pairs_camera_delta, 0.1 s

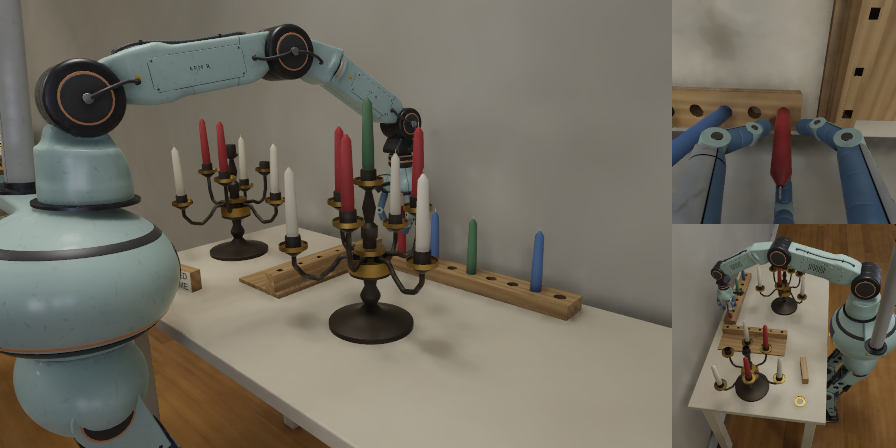R 162 5 1278, 4 97 25, -26 -23 94, 34, tips 0 -25 146, 22 12 147, -22 12 147. Base. Camera 1172, -3 -96 -26

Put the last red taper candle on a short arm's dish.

position x=+0 y=+0 z=+0 grip=-8 thumb thumb_x=+0 thumb_y=+4 thumb_z=+0 index index_x=-4 index_y=-2 index_z=+0 middle middle_x=+5 middle_y=-2 middle_z=+0 | base forward=+0 left=+0 turn_left=+0.0
